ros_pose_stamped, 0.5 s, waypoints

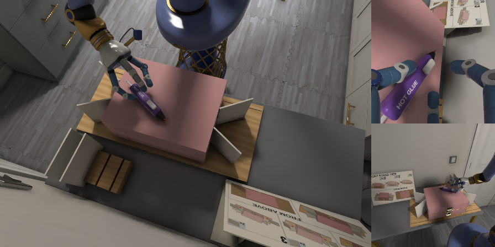R 506 50 224, 36 79 -49, 89 -14 43, 54, tips 0 -35 146, 30 18 147, -30 18 146. Base. Camera 756 323 807, -32 -18 -93, -40 92 -4
pose: {position: {x: 0.5057, y: 0.0498, z: 0.2237}, orientation: {x: -0.581, y: -0.638, z: -0.481, w: 0.155}}
gripper: {position: 0.0538}
thumb: {thumb_x: 0.0000, thumb_y: -0.0352, thumb_z: 0.1465}
index: {index_x: 0.0299, index_y: 0.0178, index_z: 0.1469}
middle: {middle_x: -0.0300, middle_y: 0.0177, middle_z: 0.1465}
base: {forward: 0.0000, left: 0.0000, turn_left: 0.000}

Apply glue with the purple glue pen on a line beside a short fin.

pose: {position: {x: 0.5166, y: 0.0738, z: 0.1834}, orientation: {x: -0.578, y: -0.641, z: -0.480, w: 0.157}}
gripper: {position: 0.0542}
index: {index_x: 0.0297, index_y: 0.0173, index_z: 0.1469}
middle: {middle_x: -0.0300, middle_y: 0.0177, middle_z: 0.1464}
